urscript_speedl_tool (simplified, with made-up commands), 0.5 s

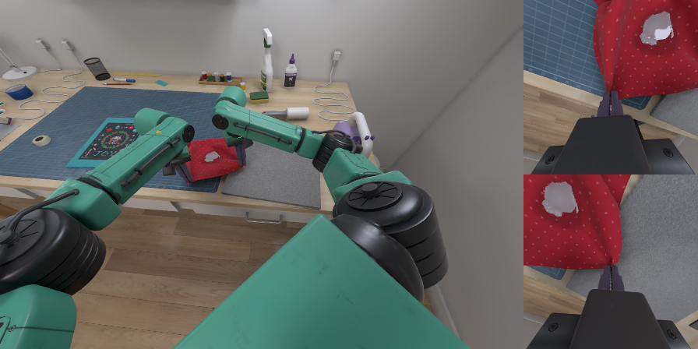R -71 497 420, 3 100 -5, 93 -1 38, 2. L -251 499 348, -1 100 3, 93 0 36, 2. Camera 1404, 0 81 59, 100 0 0

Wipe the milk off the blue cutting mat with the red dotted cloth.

right: speedl(in_tool([-0.051, 0.000, 0.005, 0.00, -0.01, 0.00]), a=5)
right: rq_move(243)
left: speedl(in_tool([-0.050, 0.000, -0.001, 0.00, -0.18, 0.00]), a=5)
left: rq_move(242)
